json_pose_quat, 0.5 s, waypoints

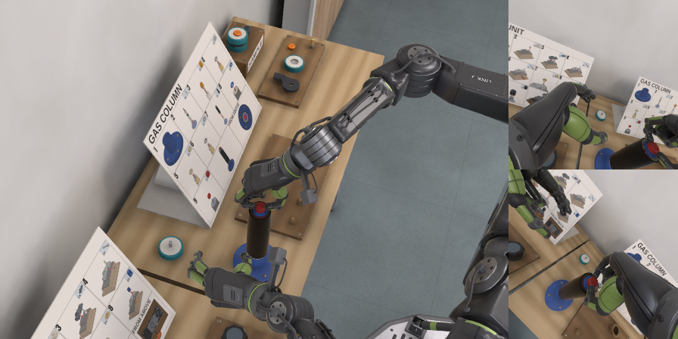R 524 162 217, 1 -1 -100, 89 45 0, 8, tips 18 30 106, 18 62 108, 7 45 62, -10 43 56, -22 41 51. L 523 318 237, 49 -69 -53, -82 -57 -1, 73, tips 15 -3 124, 24 -91 125, 6 -91 125, -10 -40 66, -22 -39 59. Base. Camera 153 937 1427, 28 -56 -78, -87 -49 4
{"right": {"position": [0.524, 0.162, 0.217], "rotation": [0.004, 0.523, 0.852, -0.002], "gripper": 0.008, "thumb": [0.018, 0.030, 0.106], "index": [0.018, 0.062, 0.108], "middle": [0.007, 0.045, 0.062], "ring": [-0.010, 0.043, 0.056], "little": [-0.022, 0.041, 0.051]}, "left": {"position": [0.523, 0.318, 0.237], "rotation": [0.220, 0.774, -0.408, 0.432], "gripper": 0.073, "thumb": [0.015, -0.003, 0.124], "index": [0.024, -0.091, 0.125], "middle": [0.006, -0.091, 0.125], "ring": [-0.010, -0.040, 0.066], "little": [-0.022, -0.039, 0.059]}, "base": [0.000, 0.000, 0.000]}

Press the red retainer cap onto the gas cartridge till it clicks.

{"right": {"position": [0.524, 0.162, 0.209], "rotation": [0.006, 0.524, 0.851, -0.003], "gripper": 0.000, "thumb": [0.019, 0.050, 0.095], "index": [0.022, 0.042, 0.095], "middle": [0.007, 0.044, 0.064], "little": [-0.021, 0.041, 0.051]}, "left": {"position": [0.523, 0.318, 0.238], "rotation": [0.218, 0.775, -0.407, 0.432], "index": [0.024, -0.090, 0.125], "little": [-0.021, -0.040, 0.059]}, "base": [0.001, 0.000, 0.000]}
